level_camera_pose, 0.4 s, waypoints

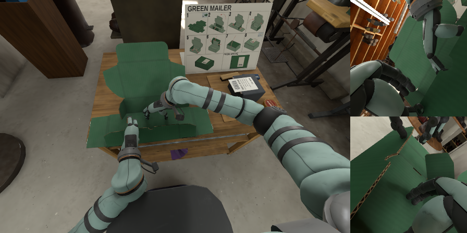R -62 520 285, 1 100 1, -100 1 4, 68, tips 13 -1 104, 18 80 106, 3 80 105. L -143 463 207, -30 72 62, -2 65 -76, 23, tips 13 -24 102, 18 -58 104, 3 -63 105. Base. Head -8 46. Camera 535, 3 87 49, 100 -4 0
R484630321501600501400501504068t500500500i500500500m500500500 L464616302470572562498565424023t500500500i500500500m500500500 B500500500 E500500

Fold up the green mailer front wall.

R485633321505600500400505503069m501501502 L463621307488588547503547412023t500500501i500501500m500502501 E501500
